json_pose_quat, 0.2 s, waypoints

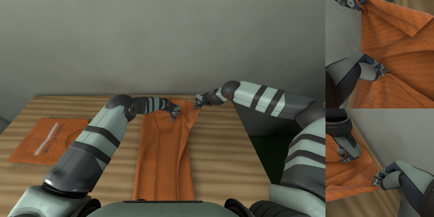R 571 -203 142, -1 -1 -100, 99 17 -1, 0, tips 13 31 105, 18 42 106, 3 43 107, -11 39 103. L 589 -87 25, -1 0 -100, -64 76 1, 0, tips 10 -36 103, 18 -41 105, 3 -44 107, -10 -39 102. Base. Head 0 52. Camera 131 -2 689, 61 0 -79, 0 -100 0
{"right": {"position": [0.571, -0.203, 0.142], "rotation": [0.002, -0.645, -0.765, 0.005], "gripper": 0.000, "thumb": [0.013, 0.031, 0.105], "index": [0.018, 0.042, 0.106], "middle": [0.003, 0.043, 0.107], "ring": [-0.011, 0.039, 0.103]}, "left": {"position": [0.589, -0.087, 0.025], "rotation": [0.007, 0.343, -0.939, -0.001], "gripper": 0.000, "thumb": [0.010, -0.036, 0.103], "index": [0.018, -0.041, 0.105], "middle": [0.003, -0.044, 0.107], "ring": [-0.010, -0.039, 0.102]}, "base": [0.000, 0.000, 0.000], "head": [-0.001, 0.906]}

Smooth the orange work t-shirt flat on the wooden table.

{"right": {"position": [0.571, -0.204, 0.143], "thumb": [0.019, 0.073, 0.079], "index": [0.015, 0.016, 0.091], "middle": [0.005, 0.027, 0.097], "ring": [-0.011, 0.039, 0.102]}, "left": {"position": [0.589, -0.087, 0.020], "rotation": [0.007, 0.339, -0.941, 0.000], "gripper": 0.038, "thumb": [0.013, -0.011, 0.105], "index": [0.018, -0.067, 0.105], "middle": [0.004, -0.063, 0.105], "ring": [-0.011, -0.062, 0.102]}, "head": [0.002, 0.907]}
